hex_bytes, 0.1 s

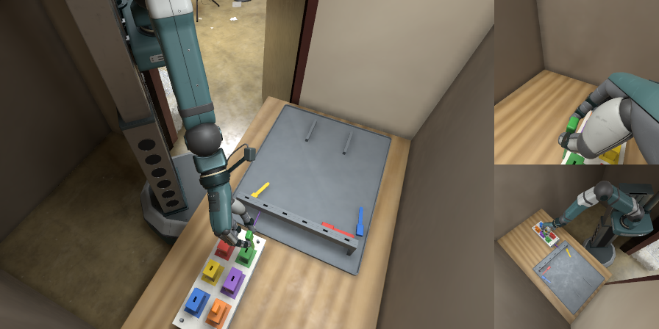R 4 615 246, 58 80 -18, -32 2 -95, 7, tips 16 31 124, 15 62 125, 6 44 71. Base. Camera 828, 0 81 58, 100 0 0

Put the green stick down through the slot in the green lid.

7FA802802800800800F6A800800800800800800800800800800800800
